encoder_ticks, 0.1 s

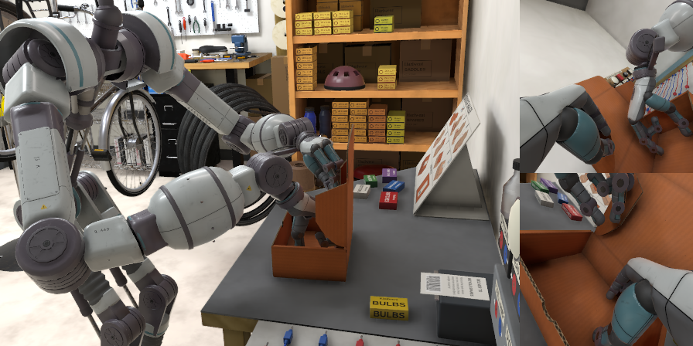R joints 60 39 -44 108 45 -67 13, 702 -113 23, 0 1 -100, 82 57 1, 37, tips 21 18 153, 21 98 155, 8 54 93. L joints 50 40 -39 116 43 -23 -4, 708 15 147, 57 -44 -69, -39 60 -70, 0, tips 21 -44 153, 24 -74 155, 9 -54 93. Torso joints 460. Base. Camera 993 -1142 591, -36 87 -32, 93 37 -6
2725,2496,1546,3279,2555,1281,2196,37,21,18,153,21,98,155,8,54,93,2615,2504,1601,3373,2535,1782,1997,0,21,-44,153,24,-74,155,9,-54,93,460,0,0,2048

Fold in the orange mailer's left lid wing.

2713,2491,1540,3265,2539,1301,2195,36,24,22,154,20,104,155,8,54,93,2622,2502,1596,3364,2540,1784,1994,1,21,-44,153,23,-75,156,9,-55,93,458,0,0,2048
